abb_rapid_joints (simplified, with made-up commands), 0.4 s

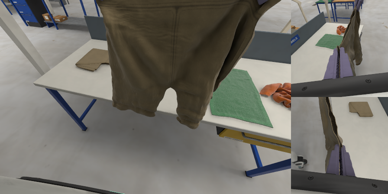R joints 147 52 -116 88 -32 75 -34, 468 -164 1328, 24 66 -71, 94 -34 0, 4. L joints 73 50 -20 99 -68 86 -16, 470 164 1325, 30 -86 -42, -94 -34 0, 4. Torso joints 399. Base. Head 9 49. Camera 147 12 1366, 65 10 -75, 15 -99 0
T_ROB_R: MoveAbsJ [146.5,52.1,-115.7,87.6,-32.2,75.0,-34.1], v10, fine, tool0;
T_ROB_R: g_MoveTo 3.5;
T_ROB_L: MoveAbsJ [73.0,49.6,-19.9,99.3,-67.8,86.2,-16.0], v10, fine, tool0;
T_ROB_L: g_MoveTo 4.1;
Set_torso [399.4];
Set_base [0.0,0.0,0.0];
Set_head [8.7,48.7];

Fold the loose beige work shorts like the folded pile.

T_ROB_R: MoveAbsJ [146.5,52.4,-115.7,87.6,-32.3,74.9,-34.2], v10, fine, tool0;
T_ROB_R: g_MoveTo 2.1;
T_ROB_L: MoveAbsJ [73.1,49.8,-20.0,99.2,-67.9,86.6,-16.0], v10, fine, tool0;
T_ROB_L: g_MoveTo 0.0;
Set_base [0.1,-0.1,0.0];
